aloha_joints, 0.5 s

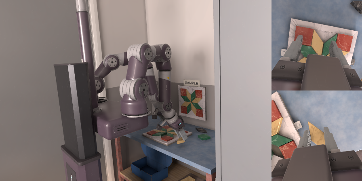R joints -11 20 58 107 22 -33 4, 386 -172 58, 45 -12 -89, -25 -97 0, 37. L joints -27 42 27 100 40 -20 -14, 486 30 70, 49 0 -87, 0 -100 0, 71. Torso joints 757. Base. Camera -479 -927 527, 59 79 -16, 79 -61 -8
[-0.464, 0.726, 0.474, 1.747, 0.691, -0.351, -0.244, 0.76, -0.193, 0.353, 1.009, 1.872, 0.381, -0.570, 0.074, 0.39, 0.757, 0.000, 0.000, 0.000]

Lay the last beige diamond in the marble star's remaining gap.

[-0.264, 0.402, 0.628, 2.008, 0.401, -0.401, -0.089, 1.00, -0.523, 0.388, 0.857, 1.870, 0.657, -0.460, -0.036, 0.29, 0.757, 0.000, 0.000, 0.000]
